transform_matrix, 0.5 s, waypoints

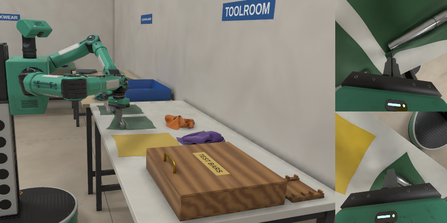R 502 -318 906, 1 0 -100, -66 75 0, 0. L 510 -82 906, 0 0 -100, -70 -72 0, 2. Base. Camera 200 -1978 1378, 32 92 -24, 95 -32 4
right matrix: -0.747 -0.665 0.010 0.502 -0.665 0.747 0.003 -0.318 -0.009 -0.004 -1.000 0.906; gripper: 0.000
left matrix: 0.718 -0.696 0.004 0.510 -0.696 -0.718 -0.001 -0.082 0.004 -0.002 -1.000 0.906; gripper: 0.002
base: 0.000 0.000 0.000

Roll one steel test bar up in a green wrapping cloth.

right matrix: -0.830 -0.557 0.008 0.484 -0.557 0.830 0.004 -0.306 -0.009 -0.001 -1.000 0.898; gripper: 0.028
left matrix: 0.718 -0.696 0.003 0.510 -0.696 -0.718 -0.002 -0.082 0.004 -0.001 -1.000 0.906; gripper: 0.000
